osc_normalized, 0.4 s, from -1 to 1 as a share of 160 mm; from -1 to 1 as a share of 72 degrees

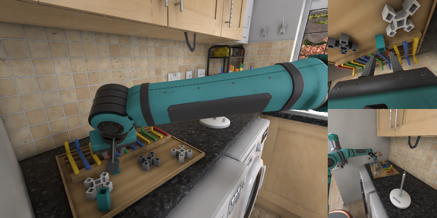R 578 652 85, 60 0 -80, 1 100 0, 39. Base. Camera 132 698 363, 85 -43 -31, -46 -89 -2

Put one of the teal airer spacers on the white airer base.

[0.006, 0.007, -0.132, 0.000, -0.006, -0.014, 0.29, 0.000, 0.000, 0.000]
